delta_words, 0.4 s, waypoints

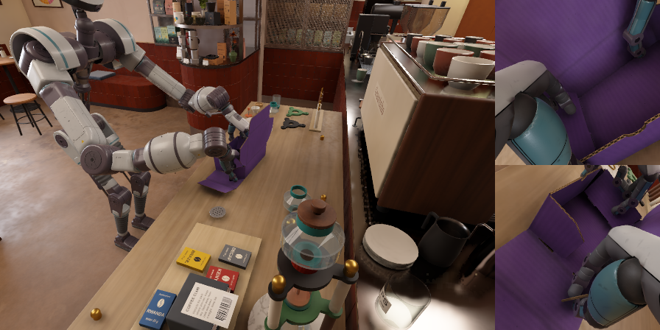R -49 671 874, 19 97 -12, 32 5 94, 24, tips 16 54 150, 29 67 151, -6 131 156. L -19 636 1111, 9 99 8, -89 5 45, 55, tips 21 -6 153, 22 -109 154, 8 -54 93. Base. Camera 693, 1 57 82, 100 -1 0

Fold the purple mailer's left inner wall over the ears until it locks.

R left 1 down 29 near 5 tipnear 4 cw 1 tipleft 4 close 15t506514495i500490496m504489504 L right 11 down 4 near 2 tipleft 1 close 4t501497500i500500500m500500500 B500500500
